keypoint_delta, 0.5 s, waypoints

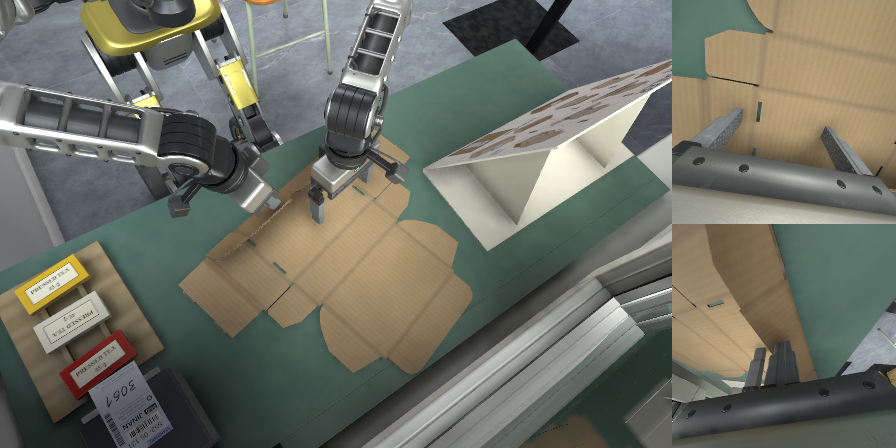R -41 617 326, 44 89 13, -66 21 73, 0. L 80 648 359, 6 100 -5, -69 0 -73, 110. Base. Camera 663, 10 90 42, 99 -11 0

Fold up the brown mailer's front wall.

R465497518493504481487508487 L499516500491500504501500507 B499500500
